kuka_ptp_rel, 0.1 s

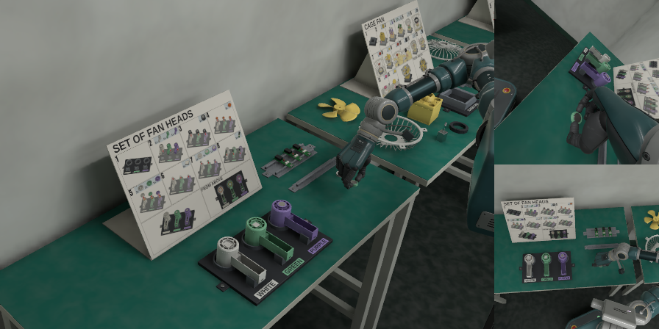R joints 92 79 -114 125 98 -39 -34, 382 -183 61, 0 0 -100, 34 94 0, 10, tips 18 29 107, 18 64 108, 6 43 68, -10 42 60, -21 40 55. Torso joints 667. Base. Camera 242 1186 1035, 26 -78 -57, -93 -36 7

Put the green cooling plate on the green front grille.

PTP_REL {A1 0.03, A2 -4.27, A3 1.03, A4 -1.08, A5 -1.56, A6 0.41, A7 4.57}
GRIP(7.0)
